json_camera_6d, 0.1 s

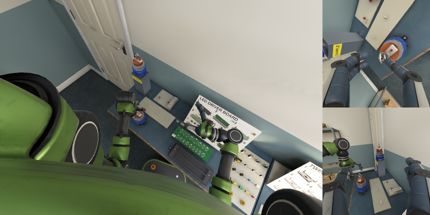R 140 26 693, -62 -69 36, 78 -55 29, 126, tips 0 -75 146, 12 74 147, -12 74 147. L -170 4 906, 6 -8 100, -11 99 8, 36, tips 0 27 145, 12 -26 147, -12 -26 147. Camera 1025, 0 -46 -89
{"right": {"position": [0.140, 0.026, 0.693], "rotation": [0.000, -0.460, -0.888, 0.782, -0.554, 0.287], "gripper": 0.126, "thumb": [0.000, -0.075, 0.146], "index": [0.012, 0.074, 0.147], "middle": [-0.012, 0.074, 0.147]}, "left": {"position": [-0.170, 0.004, 0.906], "rotation": [0.992, 0.113, -0.049, -0.109, 0.991, 0.082], "gripper": 0.036, "thumb": [0.000, 0.027, 0.145], "index": [0.012, -0.026, 0.147], "middle": [-0.012, -0.026, 0.147]}}

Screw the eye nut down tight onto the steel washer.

{"right": {"position": [0.140, 0.025, 0.694], "rotation": [0.000, -0.460, -0.888, 0.782, -0.554, 0.287], "gripper": 0.126, "thumb": [0.000, -0.075, 0.146], "index": [0.012, 0.074, 0.147], "middle": [-0.012, 0.074, 0.147]}, "left": {"position": [-0.170, 0.001, 0.908], "rotation": [0.873, -0.435, 0.220, 0.426, 0.900, 0.091], "gripper": 0.036, "thumb": [0.000, 0.027, 0.146], "index": [0.012, -0.026, 0.147], "middle": [-0.012, -0.026, 0.147]}}
